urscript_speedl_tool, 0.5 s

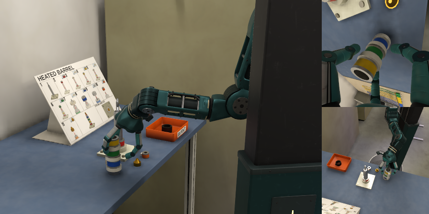R -145 560 1233, -41 91 9, 25 21 -94, 70, tips 0 -43 153, 38 22 153, -37 22 153. Base. Camera 652, 0 32 95, 100 0 0

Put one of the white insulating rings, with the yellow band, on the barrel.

speedl(in_tool([0.000, 0.000, 0.000, 0.00, 0.00, 0.00]), a=5)
rq_move(185)
set_thumb([0.000, 0.024, -0.005])
set_index([-0.025, -0.014, -0.006])
set_middle([0.027, -0.015, -0.007])
set_base([0.000, 0.000, 0.000])
